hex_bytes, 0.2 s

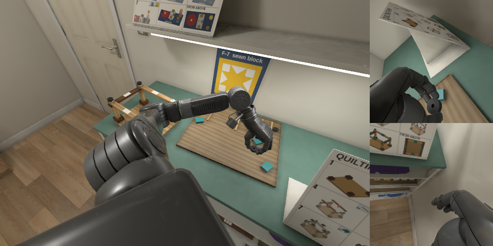R 429 414 -279, -25 97 -8, 92 26 30, 96, tips 15 -12 123, 21 106 124, 4 106 125, -13 107 122, -28 104 102. L 270 492 336, 6 100 -4, -83 7 55, 21, tips 15 -27 124, 24 -62 125, 6 -63 125, -9 -41 58, -21 -40 52. Base. Head 62 46. Camera 618, 0 72 70, 100 0 0

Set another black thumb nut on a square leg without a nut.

8047FB7FF80080080000080080080080080080080080080080080080080080080075F91C6CA8377E6631F088008008008008008008008008007F47F87F77FB7F47F8800800800800800
